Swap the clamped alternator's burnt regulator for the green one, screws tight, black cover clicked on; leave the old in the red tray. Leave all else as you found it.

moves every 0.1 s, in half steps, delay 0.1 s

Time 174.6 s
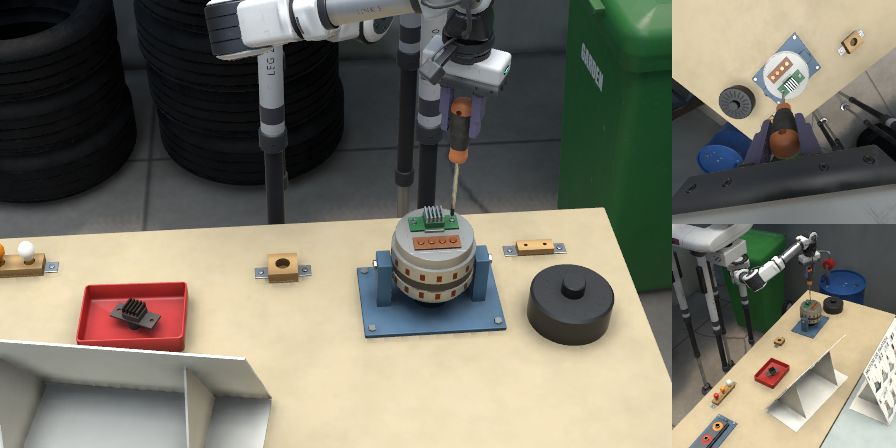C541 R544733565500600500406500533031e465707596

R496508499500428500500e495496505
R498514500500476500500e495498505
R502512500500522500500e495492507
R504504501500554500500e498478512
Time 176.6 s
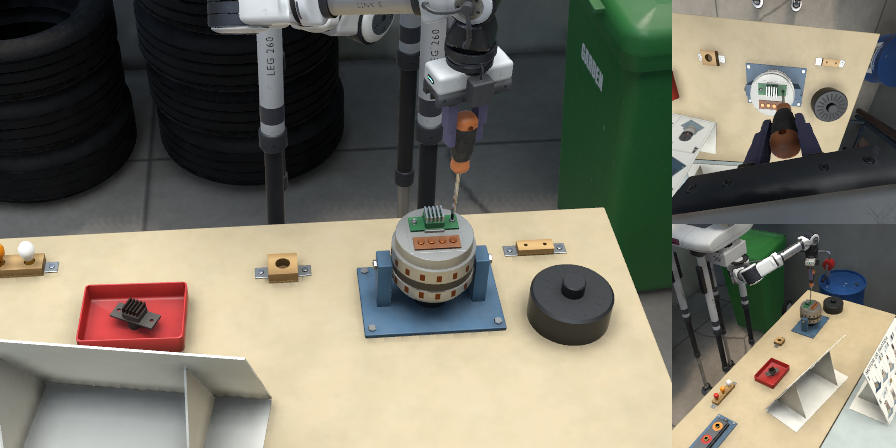C541 R544735562499600500596501528031e465700600

R494500501500614498500e493502503
R494500501500616498500e494504501
R496500501500616498500e493500505
R495500503500616498500e494492509
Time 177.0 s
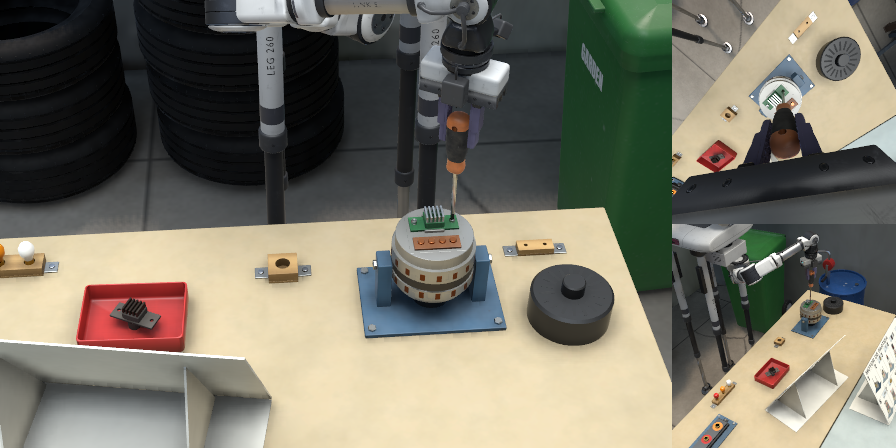C541 R543735562499600500585500447031e464700600

R497500504498616498500e493500505
R499500506498608498500
R500500502500568498500
R500500500498526498500
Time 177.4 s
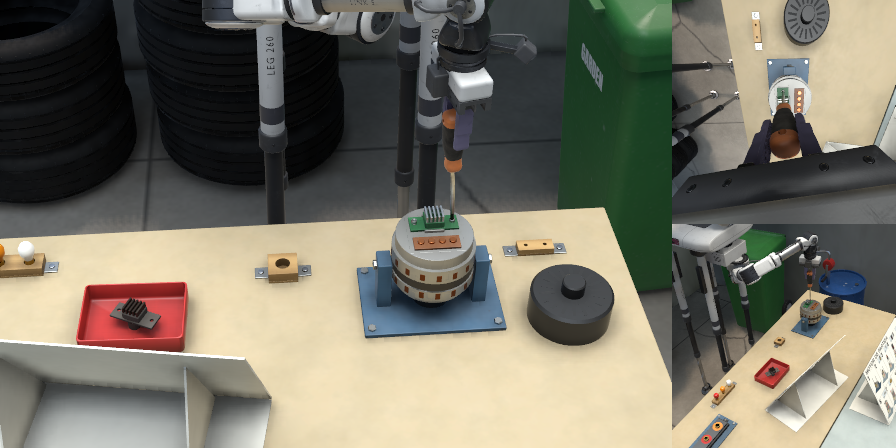C541 R542735563499600500519500402031e463699602

hold
hold
R502490498
R502482500498492498500
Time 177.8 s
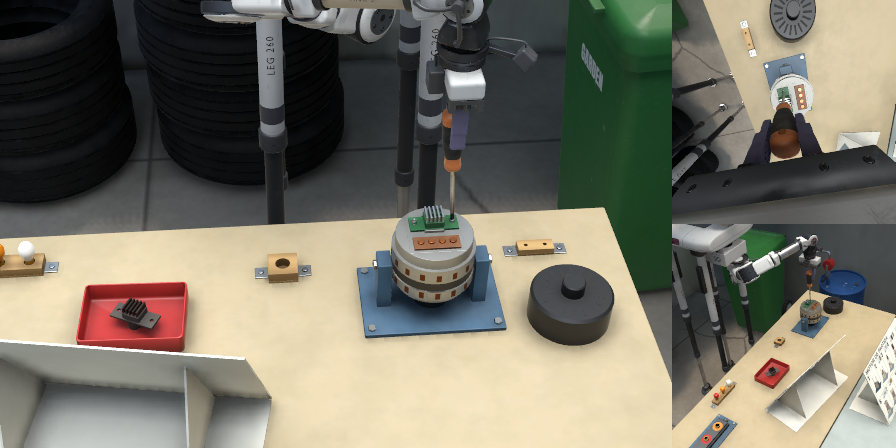C541 R542735563500600500508500400031e463698603

R502486498498452500500
R501496496500408502500
R501502492500384502500
R503500492500378500500e512548465
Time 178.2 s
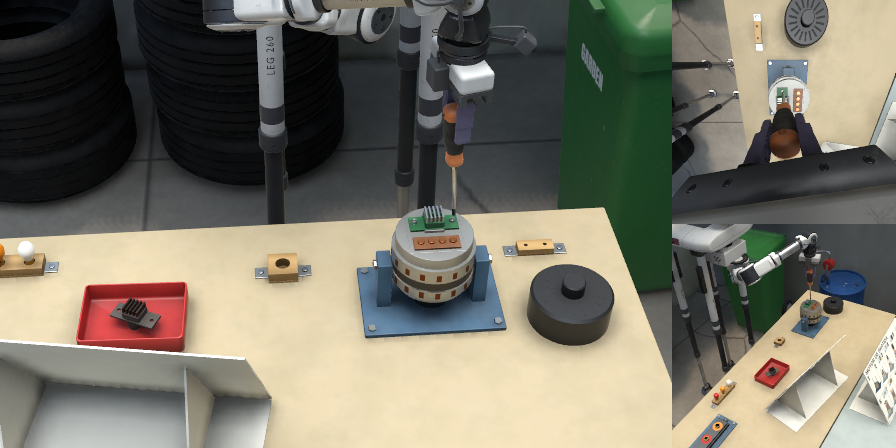C541 R543733563500600499540499408031e463701600

R507500497500378502500e511522481
R506500499500378502500e510510489
R508500501500380502500e507498497
R506500501500380500500e507498497
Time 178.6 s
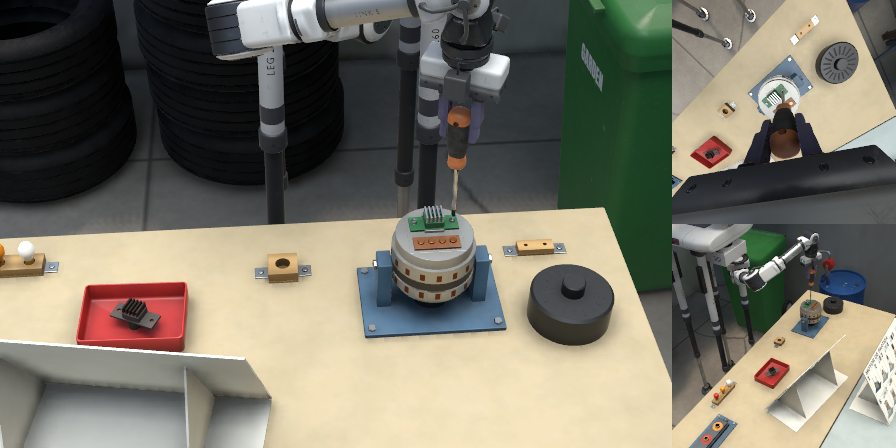C541 R544733562500600500596500473031e465708595

R506498503500380500500e504498499
R506498503500378500500e502496500
R505500505498378502500e502500498
R503500507498378502500e500498502
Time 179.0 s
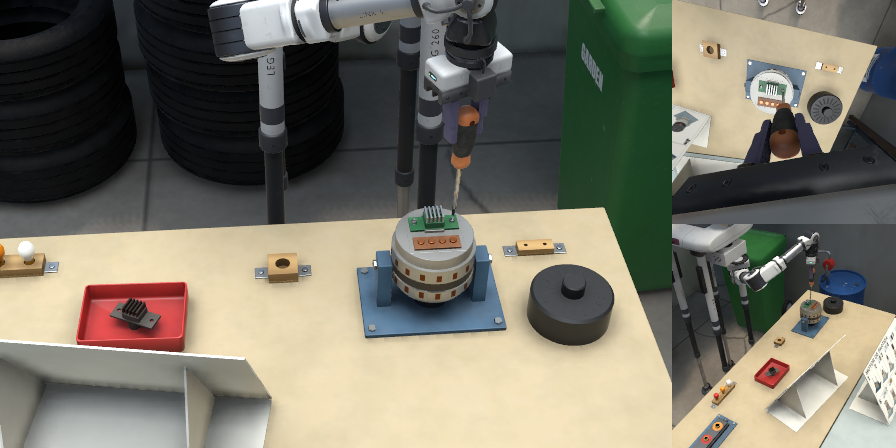C541 R545733562500600500583500556031e466708594

R501500506500378500500e500504498
R501500506500378500500e498498502
R499500506500378500500e498500502
R497500508498380502500e498500502
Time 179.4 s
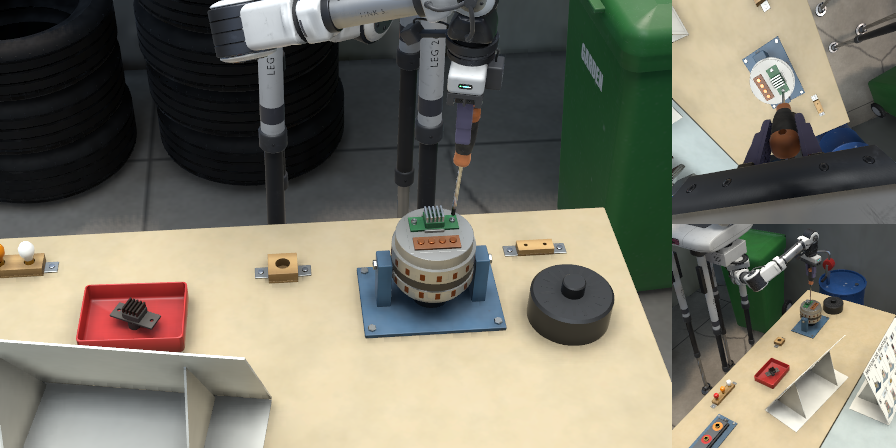C541 R546733563500600500509500600031e466708594

R497500508498380502500e495496505
R495500505500378502500e495498503
R493500503500378500500e493502503
R494500501500378500500e493496507
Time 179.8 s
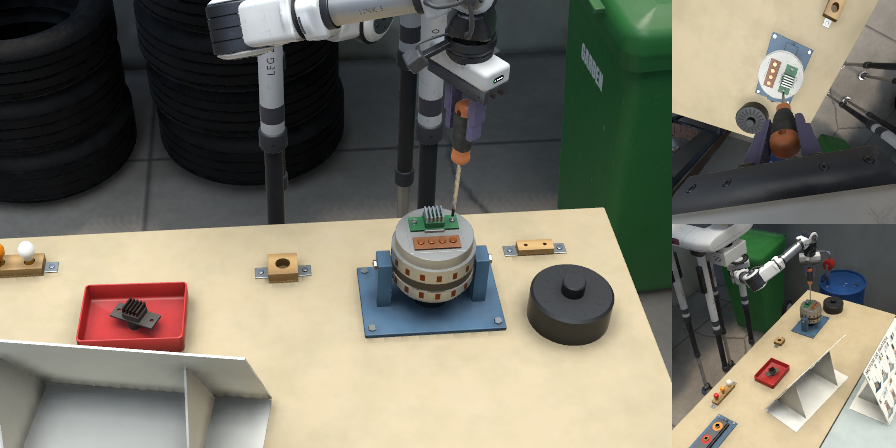C541 R545733565500600500429500570031e465708595

R494500501500378500500e495500503
R494500501500386502500e495498503
R496506499500426500500
R498512500e494506501
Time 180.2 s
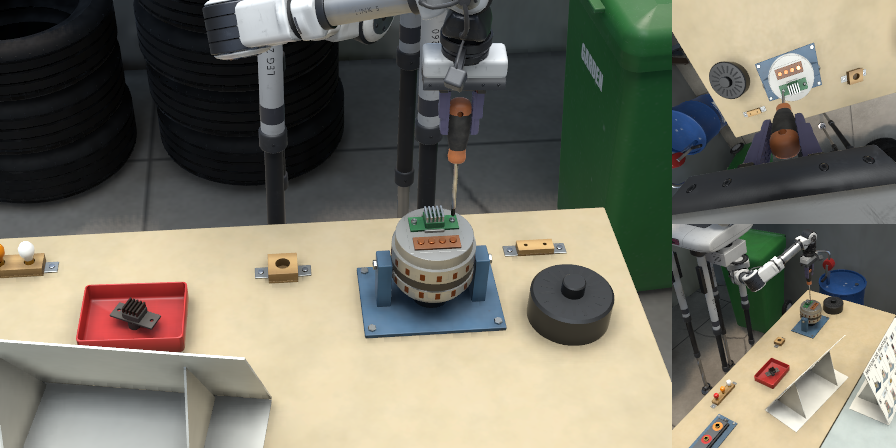C541 R543733565500600500400500492031e464708596

R500510500e496504501
R500504500500504500500e497496504
R502502500500526500500e499488508
R504502501500554500500
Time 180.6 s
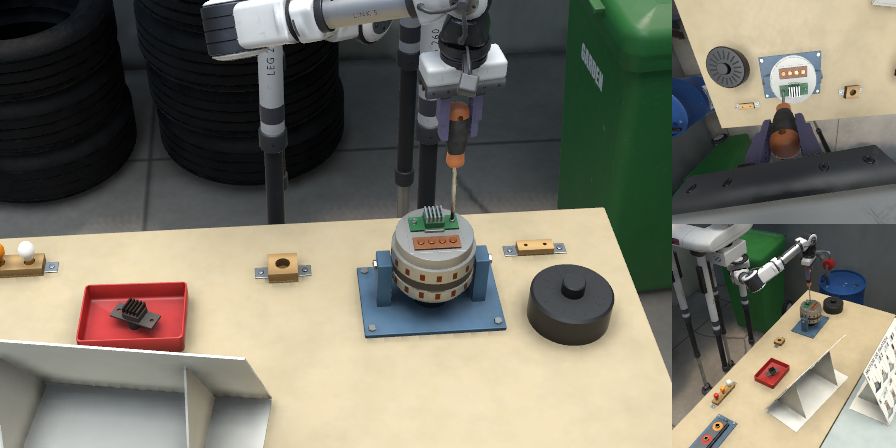C541 R543735565500600500402500480031e463708596

R506500501500584500500
R506500499500604500500
R506500499500614500500
R507500497500614500500e505478509
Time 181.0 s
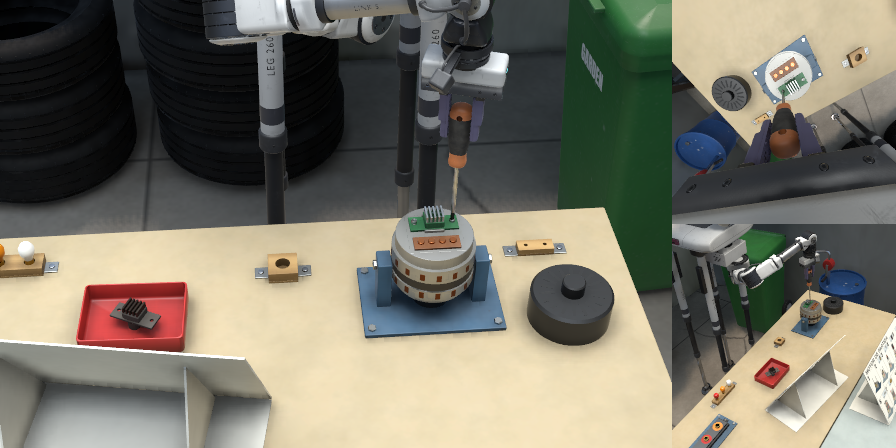C541 R544735565500600500406500535031e464703599

R507500495500614500500e505498497
R505500495500616500500e505498497
R503500494500616498500e503502496
R501500494500616498500e502498500
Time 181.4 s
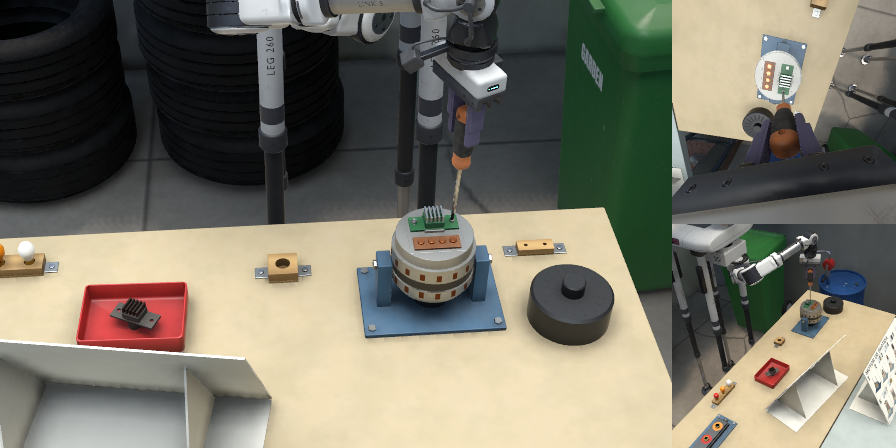C541 R545735564499600500463500593031e465700599

R501500494500616498500e502500498
R501500494500616500500e503504496
R499500494500614500500e502498500
R497500493500614498500e498502500
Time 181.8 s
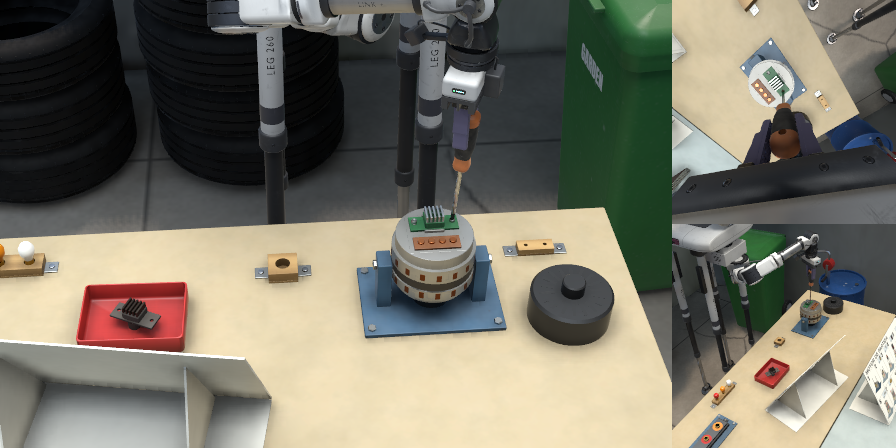C541 R545735563500600500544500590031e465700599

R495500495500616498500e495500503
R496500497500616498500e496502501
R496500497500616498500e496504501
R496500499500616498500e495500503
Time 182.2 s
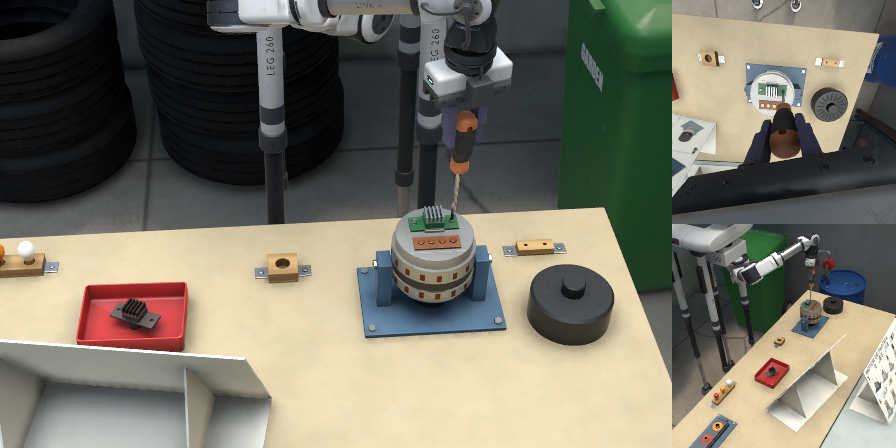C541 R544735562500600500596500527031e465700600

R494500499500616498500e493504503
R494500501500616498500e493500505
R495500503500616498500e491502505
R495500505498616498500e493496507
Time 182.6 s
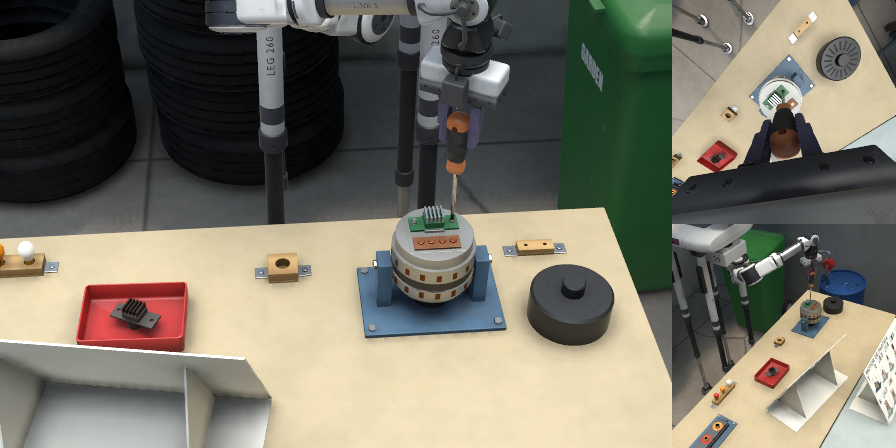C541 R543735562499600500585501447031e464700600

R497500506500614498500e494490511
R497500504500608498500e495496507
R500500502500570498500
hold
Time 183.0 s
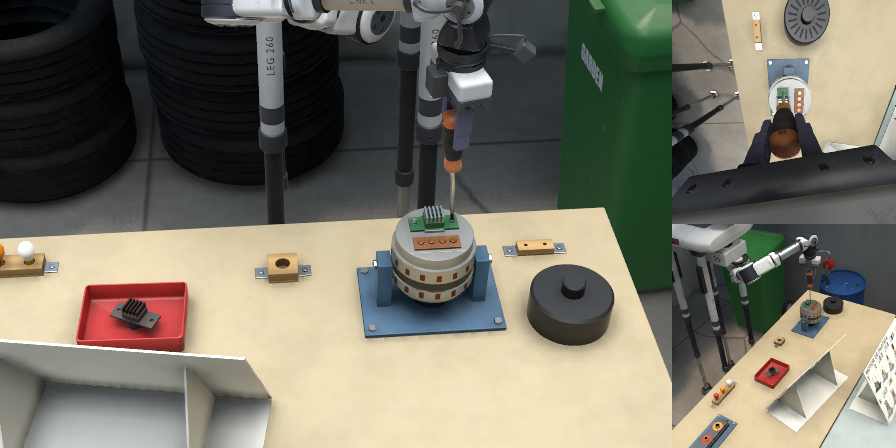C541 R542735563500600500519500402031e463699602

hold
hold
R502492500
R502484500498492500500
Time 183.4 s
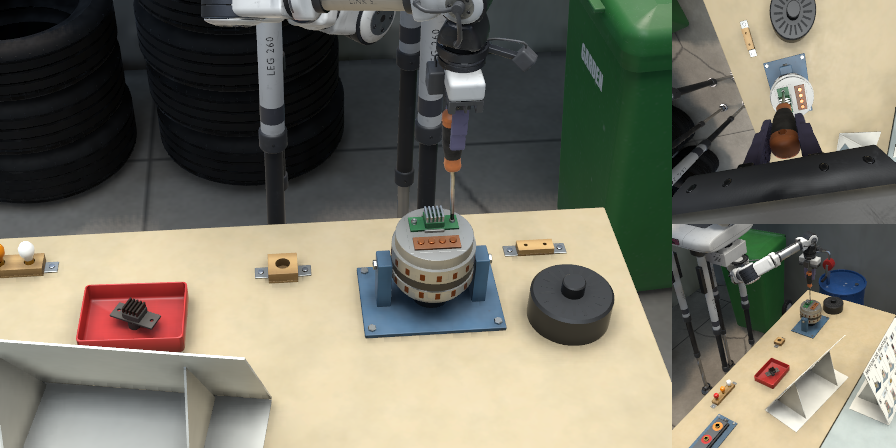C541 R542735563500600500508500400031e463699602

R502486498498452500500
R501494496500408500500
R501502492500384500500
R503502492500378502500e511544467
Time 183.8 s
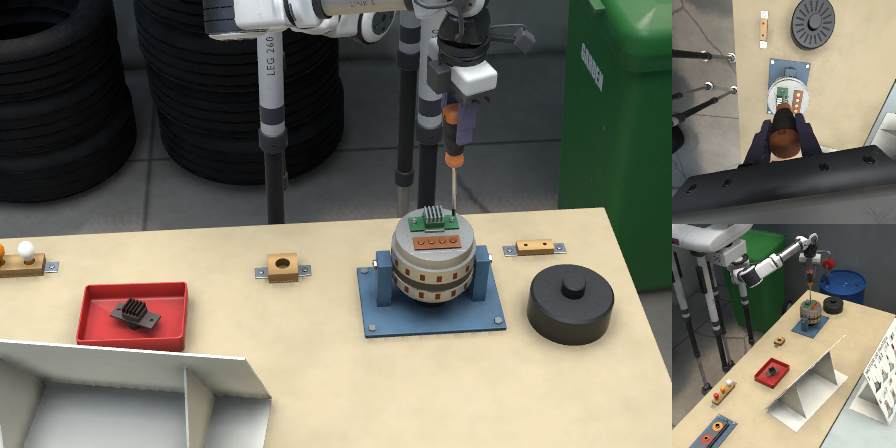C541 R543733562500600500550500413031e463703599

R507500497500378502500e510514485
R508498499500378502500e507500495
R506500501500380500500e507498497
R506500501500380500500e504496499
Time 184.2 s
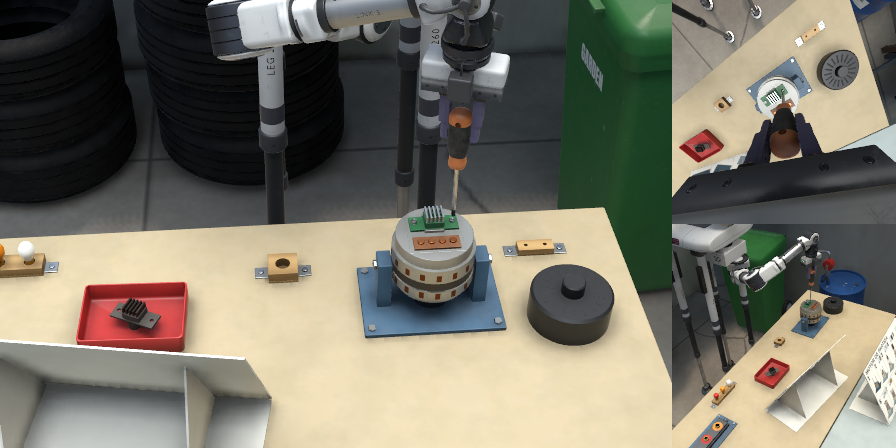C541 R544733562500600500599500484031e465708595

R506500501498380500500e505502497
R506498503498378500500e504496501
R505500505500378502500e502502498
R503500507500378502500e502498500
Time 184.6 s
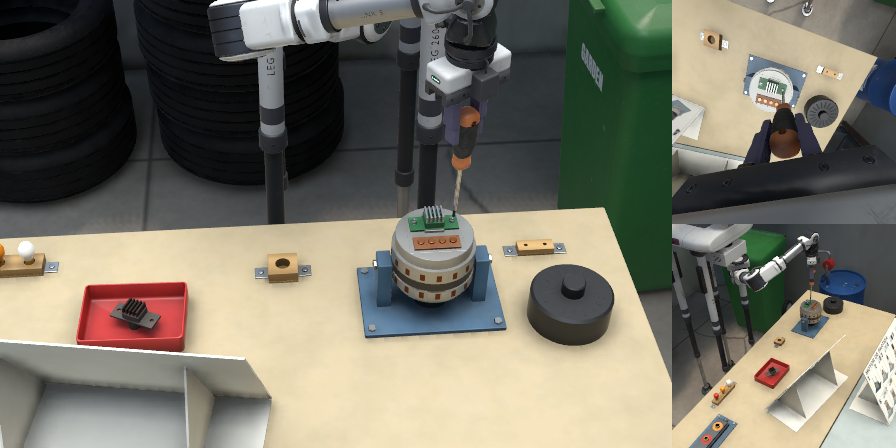C541 R545733562500600500576500565031e466708595

R503500507500378502500e500498500
R501500506500378500500e498502500
R499500508500378500500e495498503
R497500508498378500500e496504501
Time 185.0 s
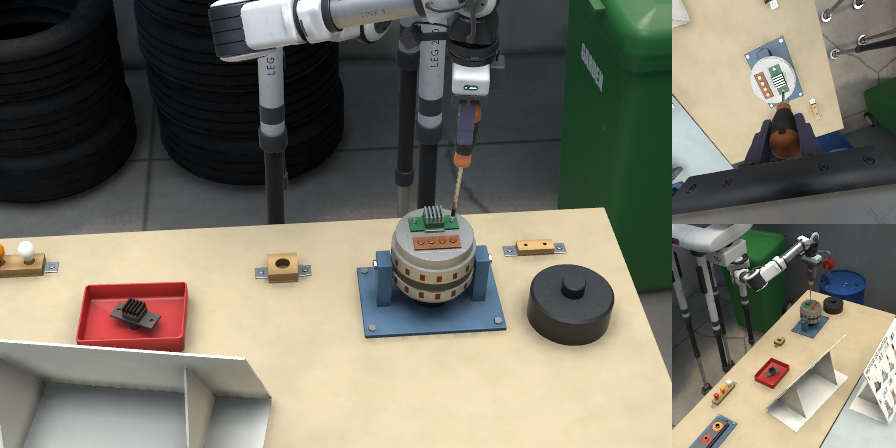C541 R546733564500600500498500600031e466708594

R497498506498378500500e495500503
R495500505500378500500e495494505
R493500503500380502500e495500503
R493500503498380502500e495500503
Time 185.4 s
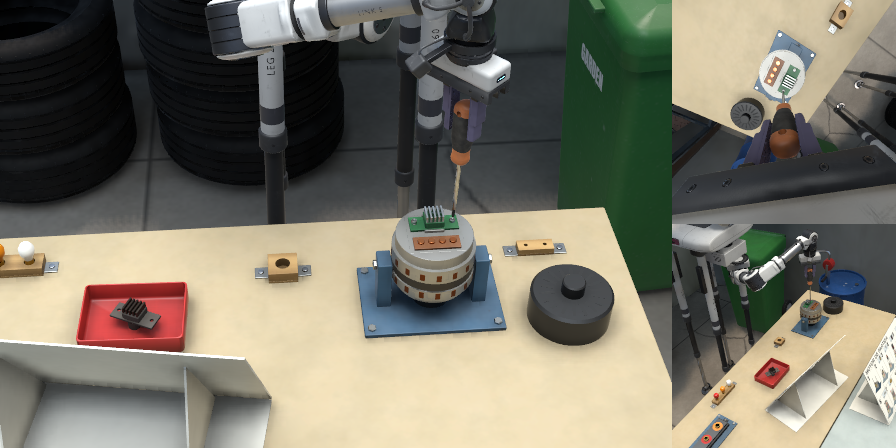C541 R545733565500600500421500562031e465708595

R494500501498378500500e493498505
R494500501500386500500e493498505
R496506499500426500500
R498512500
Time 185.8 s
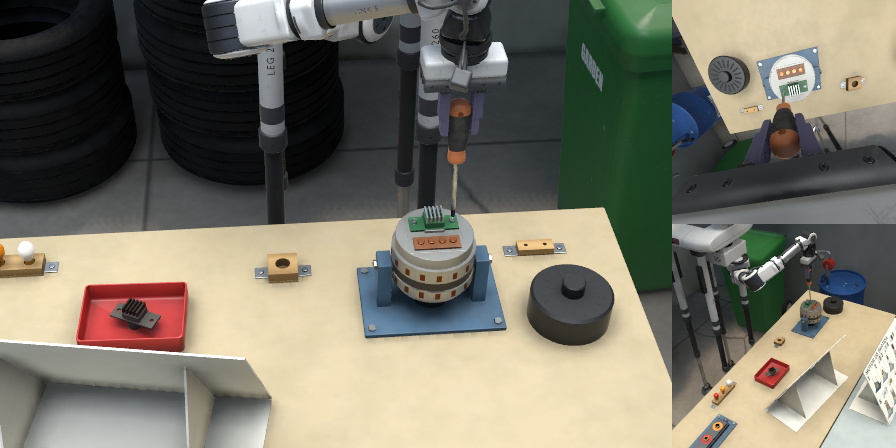C541 R543734565500600500401500485031e464708596

R500510500
R500506500500504500500
R502504498500526500500e499484508
R504502499500554500500
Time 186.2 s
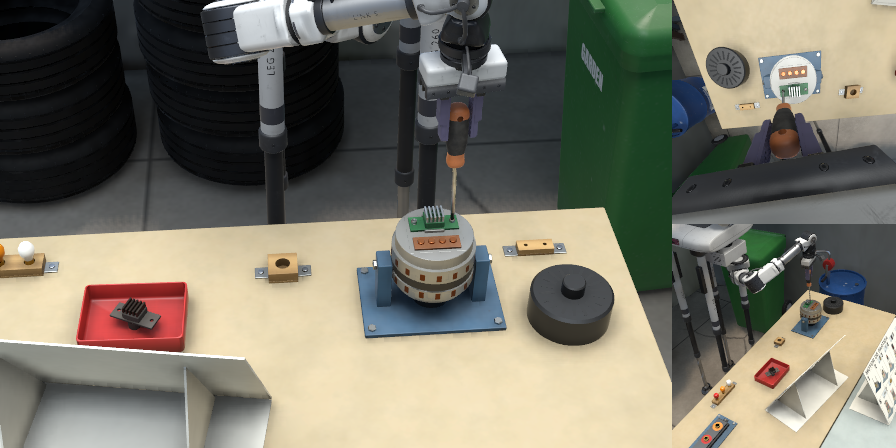C541 R543735565500600500402500482031e464710595

R506502499500586500500
R506502499500604500500
R506502499500614500500
R507502497500616500500e504478511
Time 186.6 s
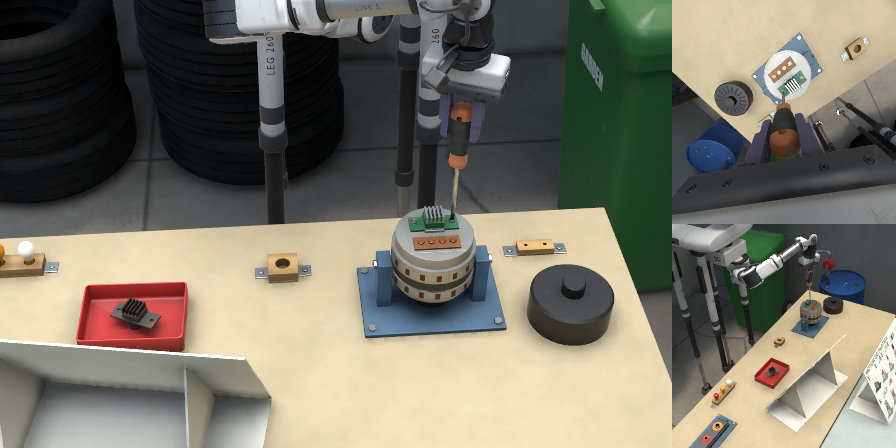C541 R544735565500600500410500544031e464704598

R507502495500616500500e505488505
R505502495500614498500e504498499
R503502494500614498500e503502496
R503502494500616498500e502498500
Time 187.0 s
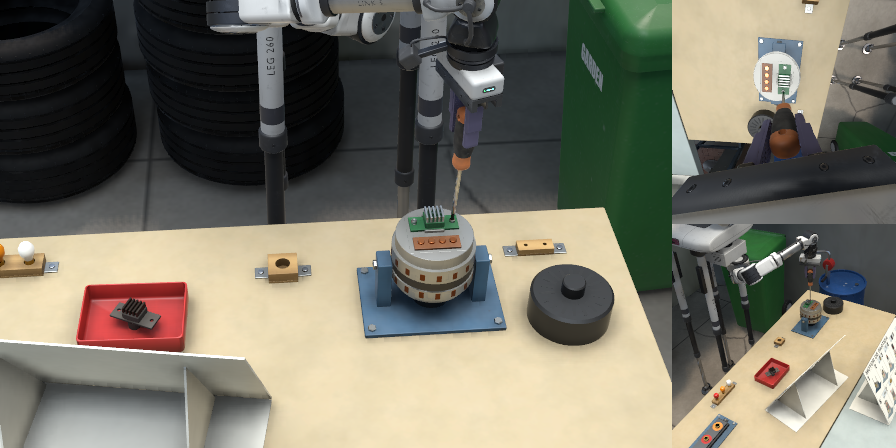C541 R545735564500600500473500596031e465700600

R501502492500616498500e503502496
R501502492500616498500e500500500
R499502494500616498500e500502498
R497502495500616498500e498506498
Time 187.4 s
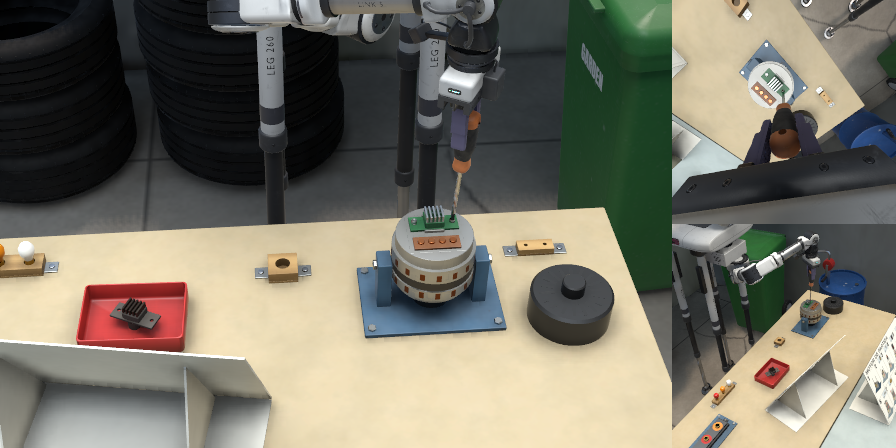C541 R545735563500600500554500584031e465700599

R497502495500614498500e496502501
R497502495500614498500e496504499
R496502497500616498500e495500503
R494502499500616498500e493502503
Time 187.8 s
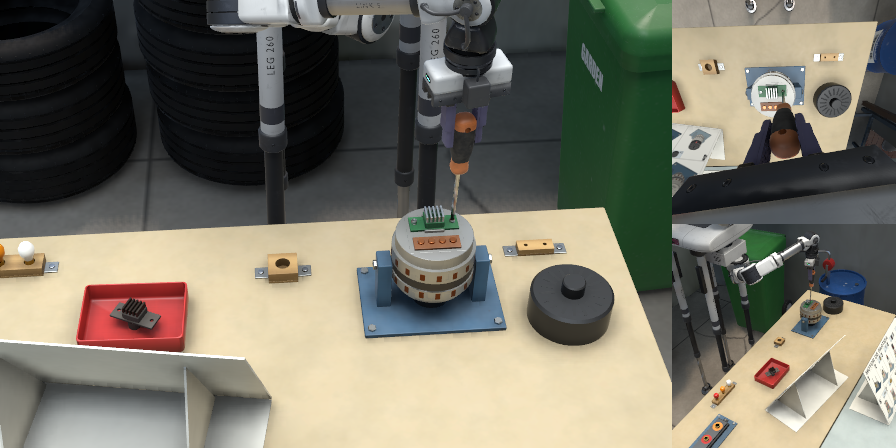C541 R544735562500600500599500517031e465700600

R494502501500616498500e494506501
R496502501500616498500e493502505
R495502503500616498500e493504503
R495502503500614498500e493498505
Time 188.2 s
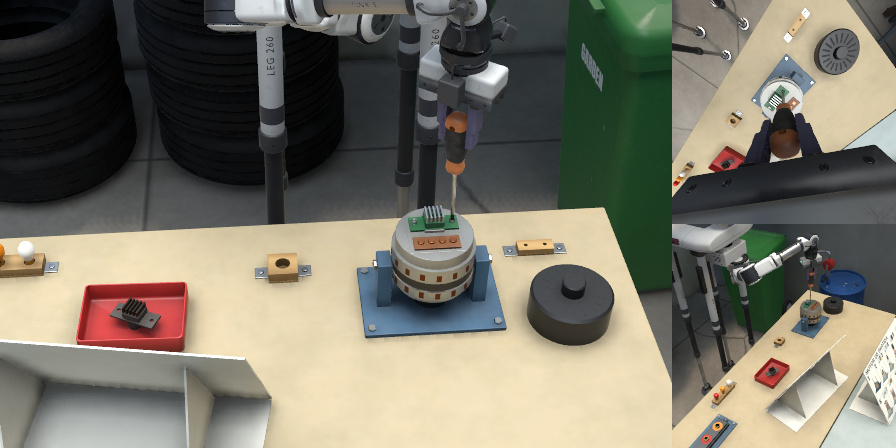C541 R543735562500600500578500438031e464700600

R497502506500614498500e494488511
R499502506500608500500e495496505
R499502504500570500500
R500502500
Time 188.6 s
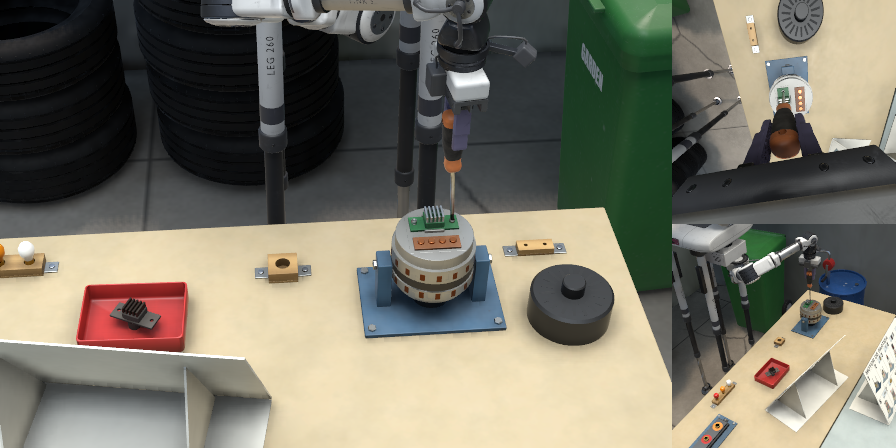C541 R542735563499600500512500401031e463699602

R500502498500504498500
hold
R500500500
R500492500
R500484500500492500500
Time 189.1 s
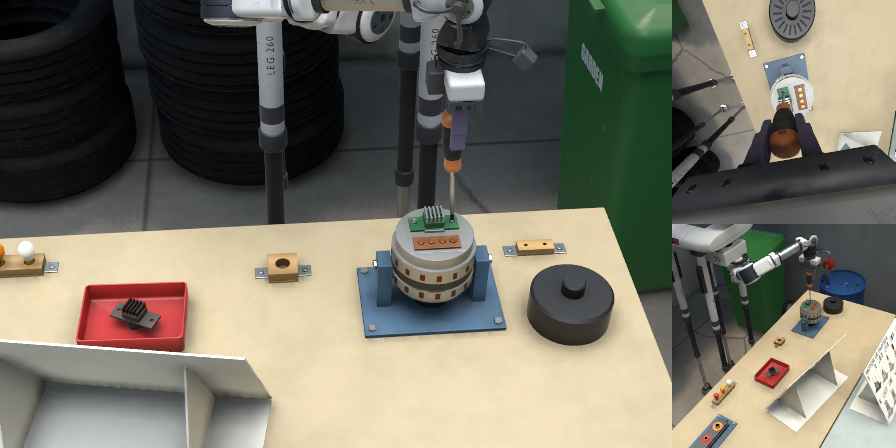C541 R542735563500600500507500400031e463699602

R502486498500450500500
R503494494498406500500
R503502492500384500500
R503502494500380502500e510540473
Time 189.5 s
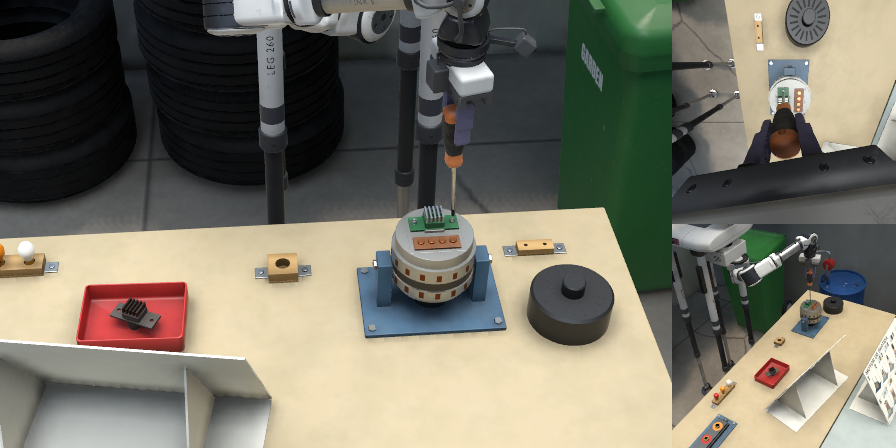C541 R543733563500600500540500408031e463703599

R507500497500378502500e510514487
R507498497498378500500e507498497
R506498499500378500500e507500495
R506500501500378502500e504496499
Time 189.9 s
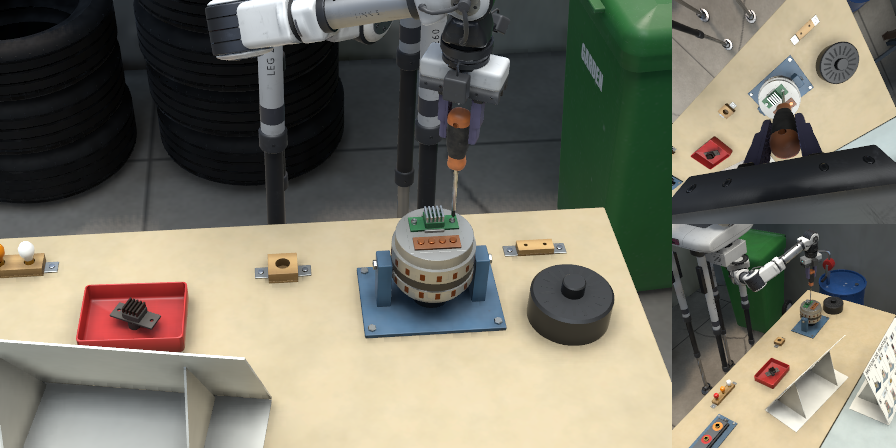C541 R544733562500600500596500472031e465708595

R508500501500378502500e505500497
R506500503498380500500e502498500
R503500505500380500500e500500500
R503500507500378500500e500500500
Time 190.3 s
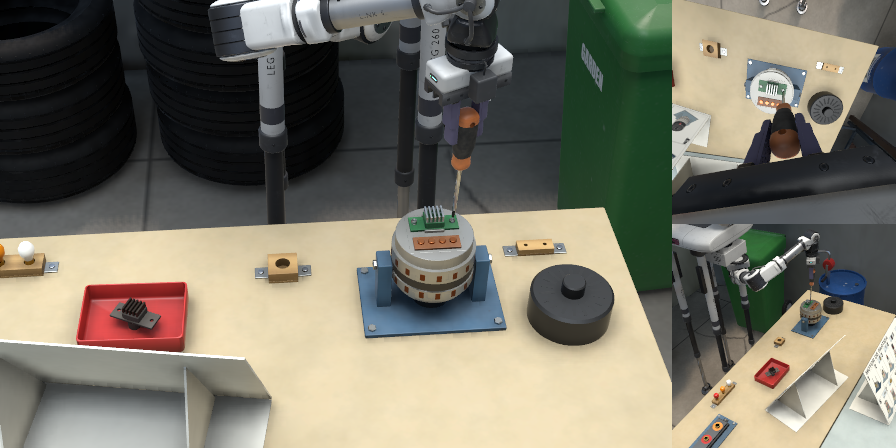C541 R545734562500600500583500556031e466708594

R503500507500378502500e500496502
R501500506498378502500e500504498
R499498508498378500500e498500502
R499500508500378500500e496502501
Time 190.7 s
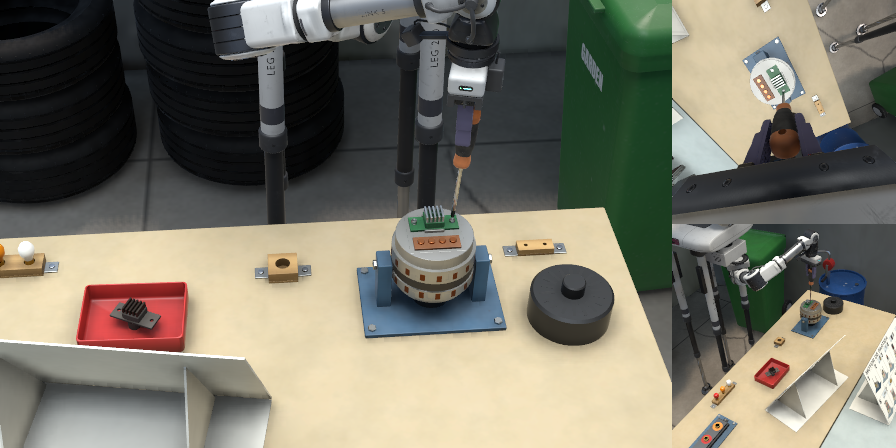C541 R545734563500600500509500600031e466708594

R497500506500378502500e496502501
R497500506500378502500e495500503
R493500503500378500500e495500503
R493500503500380500500e491498507
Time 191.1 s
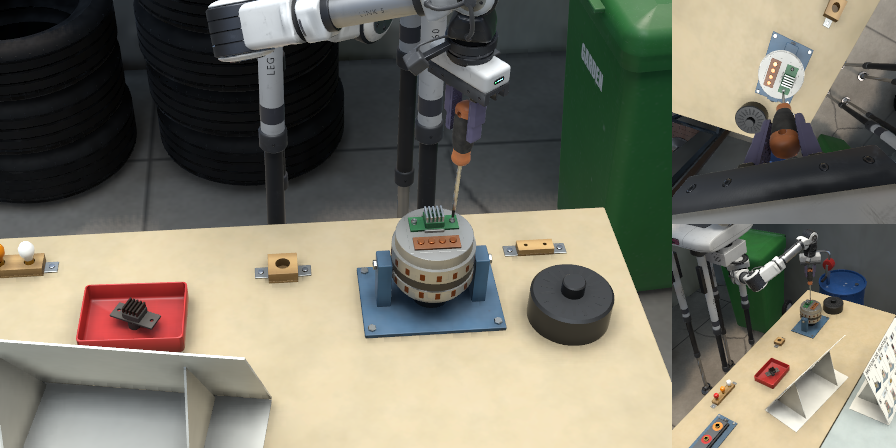C541 R545734565500600500429500570031e465708595

R494500501500380500500e493500503
R494500501498386500500e496502501
R496506499500426500500
R498512500500472500500
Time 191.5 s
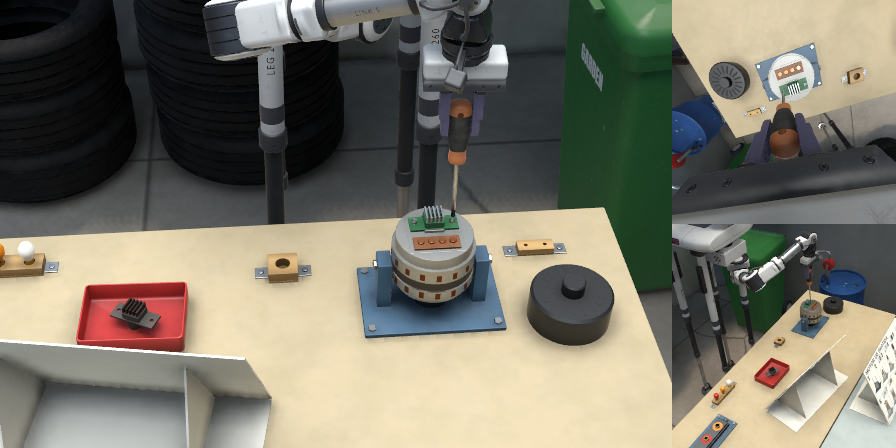C541 R544734565500600500400500492031e464708595

R500512500
R500506500500504500500
R502502500500526500500e496484510
R504502501500554500500
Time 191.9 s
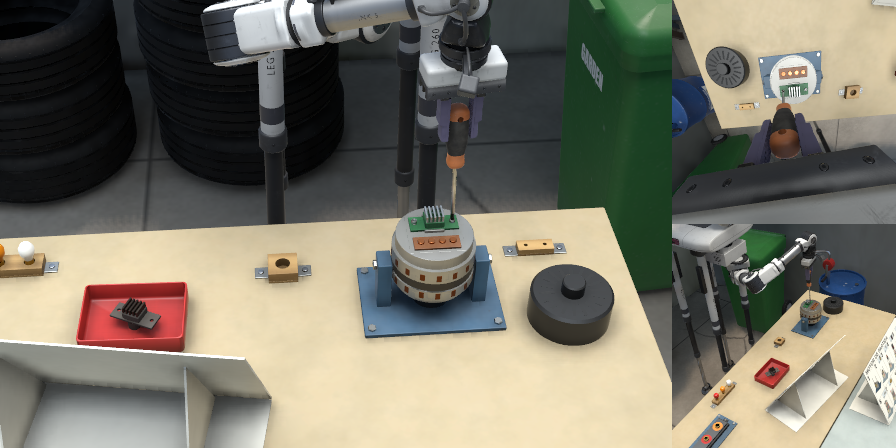C541 R543736565500600500402500480031e464710595

R506502499500580500500
R506502499500596500500
R507502497500602498500
R507502497500604498500
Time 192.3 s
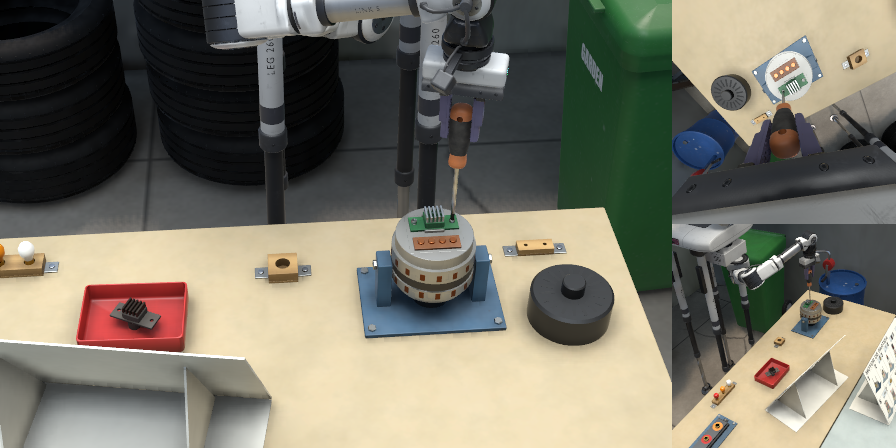C541 R544736565500600500405500532031e464704598

R507502497500604500500e505484507
R505502495500604500500e504500499
R503502494500604498500e502500498
R503502494500604498500e500502498
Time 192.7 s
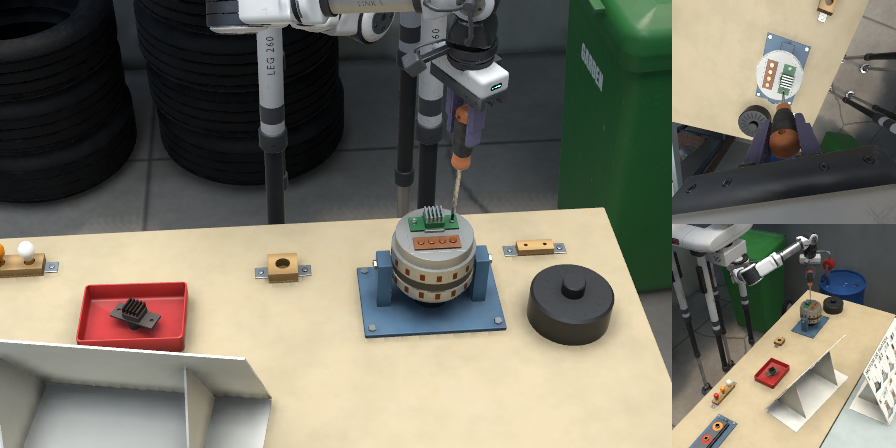C541 R545736564499600500453500588031e465701599

R503502494500604498500e502498500
R501502494500604498500e501506496
R499502494500604498500
R499502494500598498500e499508496
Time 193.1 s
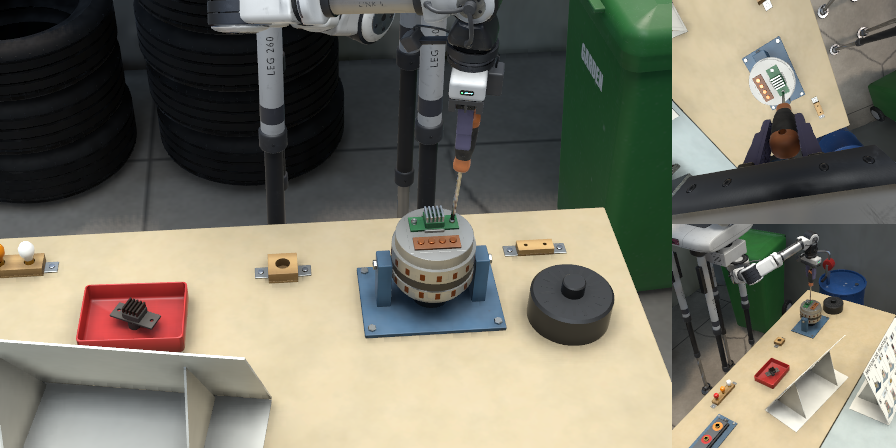C541 R545736563500600500526500596031e465700599

R501502496500562498500
R500502498500524500500
hold
hold
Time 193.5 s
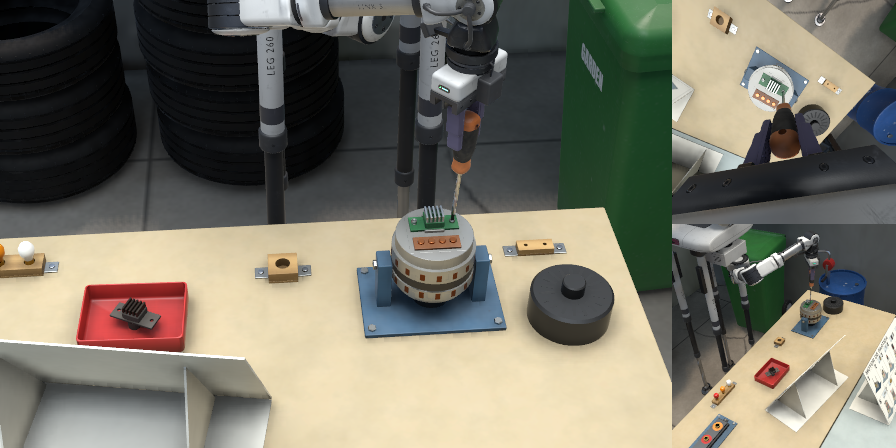C541 R545736562499600500567500574031e465701599

R498502498500542498500e498500502
R497502495500586498500e496502501
R496502497500606498500e495496505
R496502497500608500500e495500503
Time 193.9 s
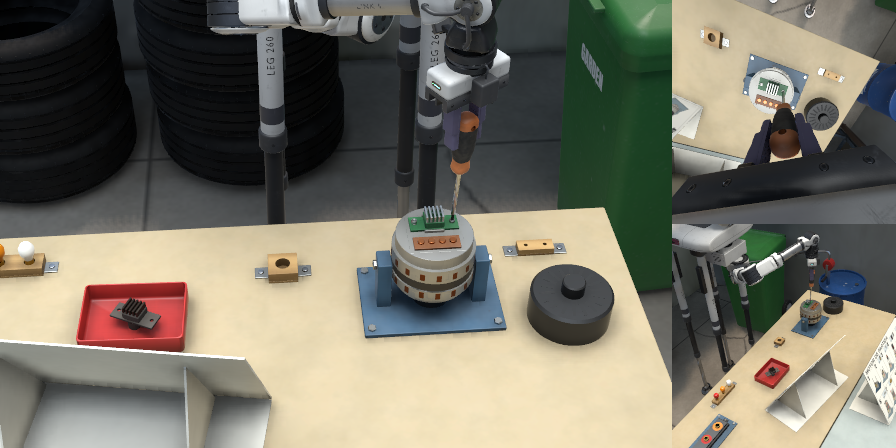C541 R545736562500600500586500551031e465700599

R496502499500608500500e496506499
R494502499500608498500e493504503
R494502501500608498500e492506501
R495502503500600498500
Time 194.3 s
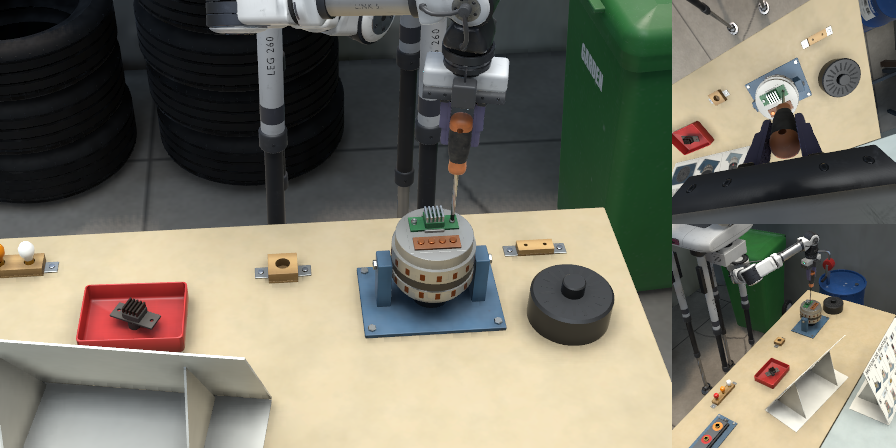C541 R544736562500600500597501475031e464700600

R498502502500564500500
R500502500500526500500
hold
hold
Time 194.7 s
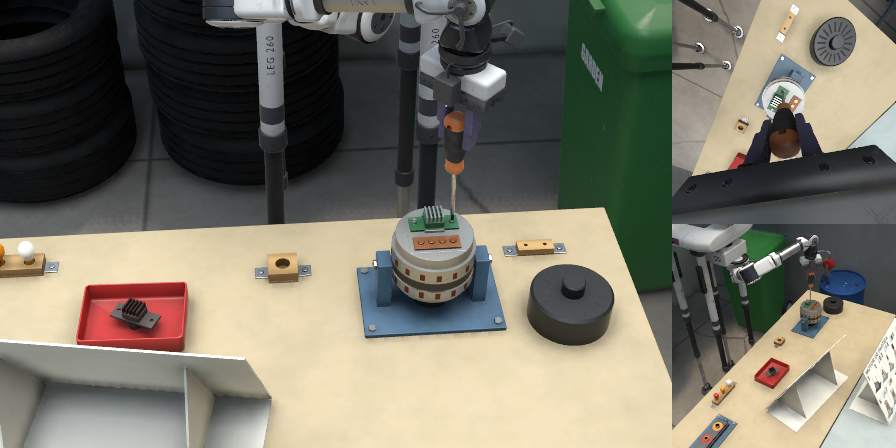C541 R543736562500600500574500433031e463699601

R500502500500498498500
R500500500
R500492500
R502484500500492500500
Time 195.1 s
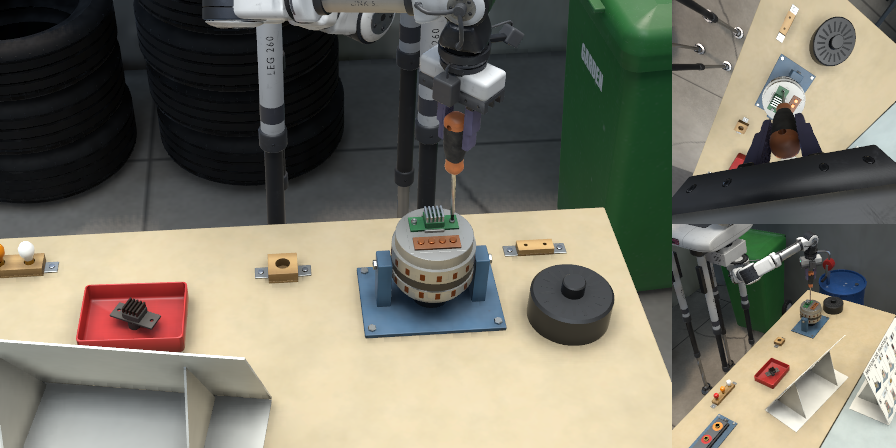C541 R543736562500600500574500433031e463699601

R504486499500452500500
R504494499498406500500
R505502497500382500500e507550467
R504502499500378502500
